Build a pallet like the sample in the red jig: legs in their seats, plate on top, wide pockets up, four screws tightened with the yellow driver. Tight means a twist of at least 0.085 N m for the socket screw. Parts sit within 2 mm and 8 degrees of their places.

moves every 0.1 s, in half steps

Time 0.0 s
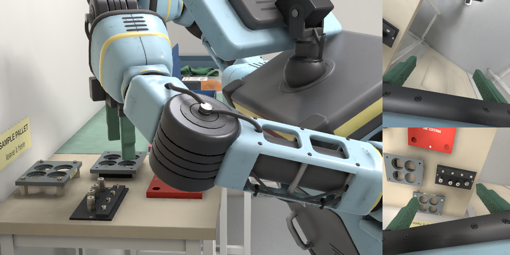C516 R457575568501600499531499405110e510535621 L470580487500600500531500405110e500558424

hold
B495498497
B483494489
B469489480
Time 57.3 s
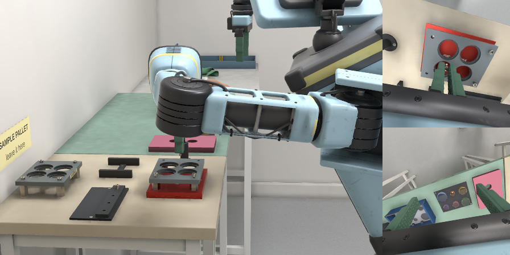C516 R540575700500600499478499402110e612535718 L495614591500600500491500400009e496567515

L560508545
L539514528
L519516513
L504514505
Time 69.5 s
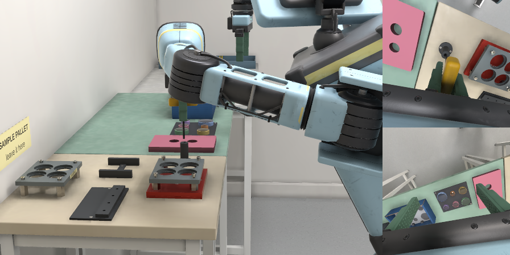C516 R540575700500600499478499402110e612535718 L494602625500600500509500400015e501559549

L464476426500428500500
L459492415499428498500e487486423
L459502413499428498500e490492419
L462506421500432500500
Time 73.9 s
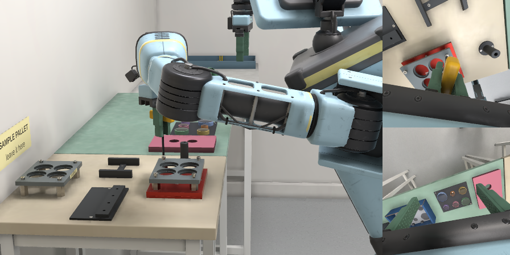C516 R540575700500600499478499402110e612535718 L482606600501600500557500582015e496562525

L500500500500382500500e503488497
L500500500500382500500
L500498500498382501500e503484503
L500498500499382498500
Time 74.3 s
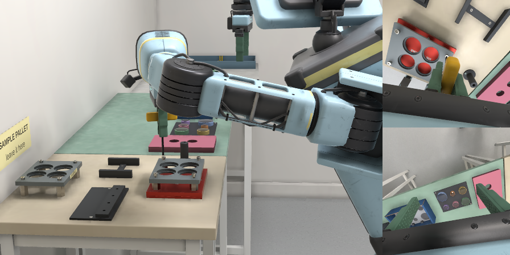C516 R540575700500600499478499402110e612535718 L482606600501600500473500596015e497560525

L500498500500382500500e504486498
L500500500500382500500
L501498502500382500500e505478502
L501498502499382498500
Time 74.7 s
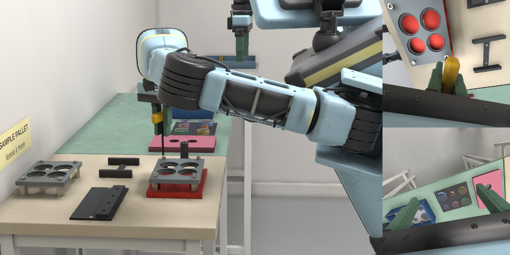C516 R540575700500600499478499402110e612535718 L482606600501600500413501550015e497556525

L500498500500382500500
L500502500500382500500
L500500500500386500500
L500498500502390499500
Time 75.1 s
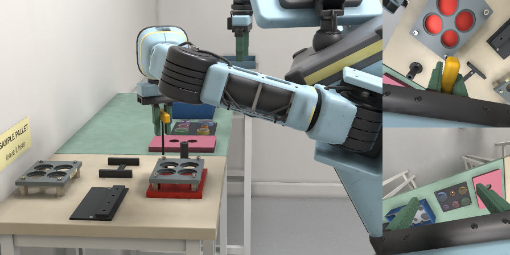C516 R540575700500600499478499402110e612535718 L482606600501600500411501455015e498554525

L500498500502388499500e506480499
L500498500499384498500
L501498502499382498500
L499498503500382500500e508478503
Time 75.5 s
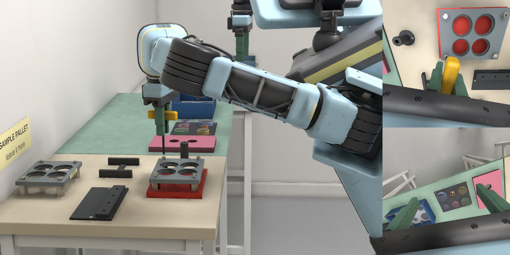C516 R540575700500600499478499402110e612535718 L482606600501600501476501403015e499551525

L498500501500382500500
L500498500500382500500e510476502
L500500500500382500500
L500498500500386500500e511476504
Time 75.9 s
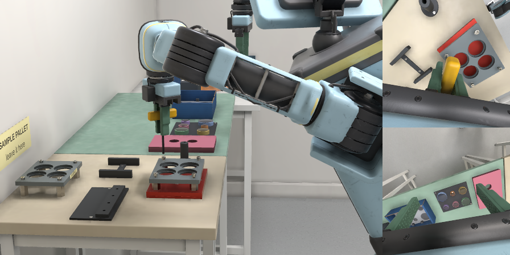C516 R540575700500600499478499402110e612535718 L482606600501600500561500420015e501546526

L500498500500422500500
L500498500500468500500
hold
hold
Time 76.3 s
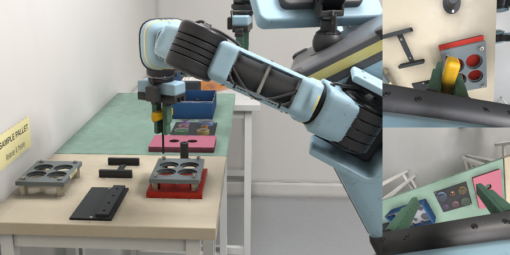C516 R540575700500600499478499402110e612535718 L482606600500600500584500446015e502543526

L499506498500498500500
L499510498500496500500
L499514498
L500512500500508500500
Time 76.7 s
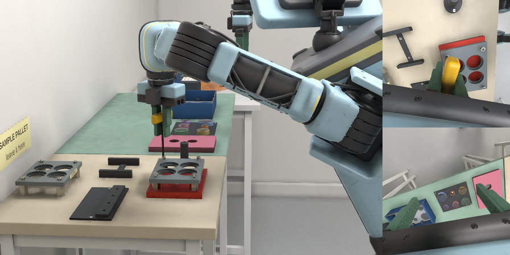C516 R540575700500600499478499402110e612535718 L482608600500600500585500448015e502544526

L500508500500548500500e495512498
L500502500500592500500e492518497
L500502500500614500500
L500502500500618500500e492520497
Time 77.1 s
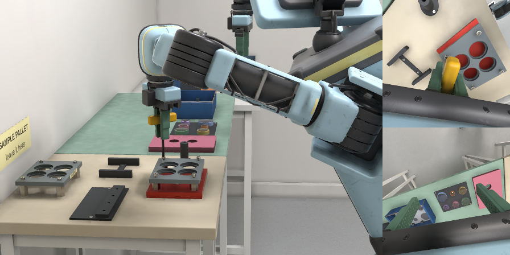C516 R540575700500600499478499402110e612535718 L482608600501600501543500410015e500548525

L500502500500618500500
L502502499500618500500
L501502497498618501500e494518501
L501502497498618501500
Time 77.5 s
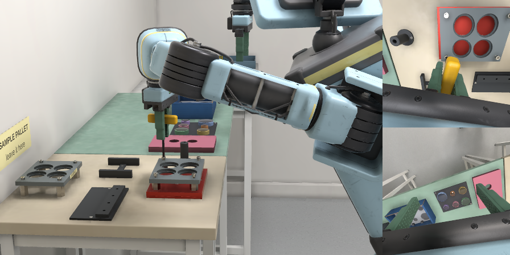C516 R540575700500600499478499402110e612535718 L482608600501600501457501410015e499552524

L499502498500618500500e496514500
L499502498500618500500
L499502498498618501500
L499502498498618501500e496518500
